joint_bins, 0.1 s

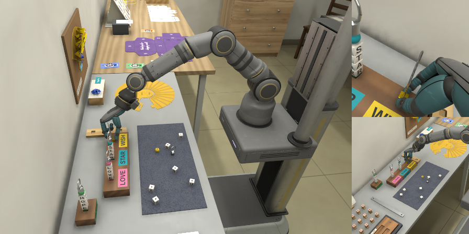R joints 3 42 9 79 23 26 -7, 638 107 43, -6 38 -92, 100 -2 -7, 3, tips 14 28 105, 14 49 105, 5 38 55. Torso joints 458. Camera 546 812 665, -15 -78 -60, -99 15 5

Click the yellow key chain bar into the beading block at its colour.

128 128 128 128 128 128 128 0 128 128 128 128 128 128 128 128 128 128
